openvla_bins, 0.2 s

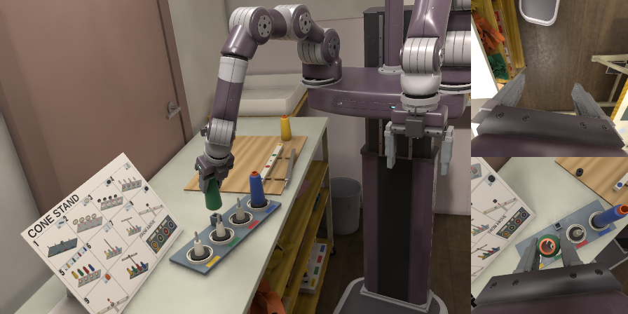R -71 78 1286, -16 63 76, 82 -34 45, 40. L 374 14 924, 14 90 42, 84 12 -53, 94. Base. Camera 795, -13 -90 -42

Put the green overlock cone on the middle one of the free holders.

129 129 123 127 128 128 98 128 128 128 128 128 128 255 128 128 128
